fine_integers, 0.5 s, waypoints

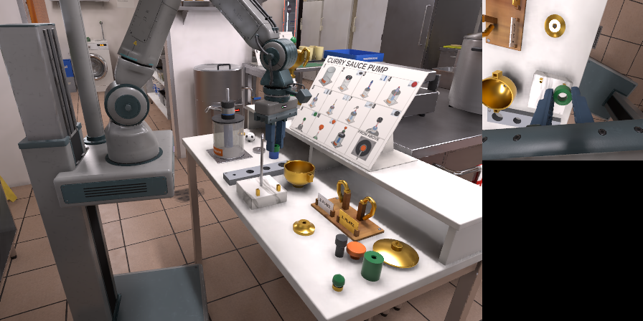R 440 -182 216, 0 0 -100, -84 -53 0, 24. Base. Camera 211 -935 527, 17 90 -41, 98 -18 0
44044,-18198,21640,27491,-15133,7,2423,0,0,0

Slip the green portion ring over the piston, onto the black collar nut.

41955,-353,28456,28341,-13482,-78,91,2,1,-5
